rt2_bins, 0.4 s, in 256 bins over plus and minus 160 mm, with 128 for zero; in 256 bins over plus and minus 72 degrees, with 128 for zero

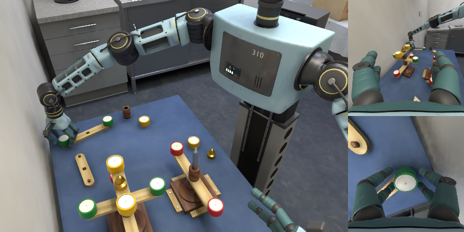R 560 -481 26, 1 0 -100, 66 -76 1, 50, tips 20 -33 130, 19 33 131, -19 32 131, -19 -30 130. L 497 277 332, 16 -99 -7, -98 -15 -13, 112, tips 19 66 131, 19 -66 131, -19 -66 131, -19 66 131. Base. Camera 760 390 808, -51 -57 -65, -74 68 -1

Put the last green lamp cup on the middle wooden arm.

0 126 128 138 128 128 128 136 128 130 128 128 128 128 128 127 128 128 125 128 128 128 128 128 128 128 0 128 128 128 128 128 128 128 128 128 128 128 128 128 128 128
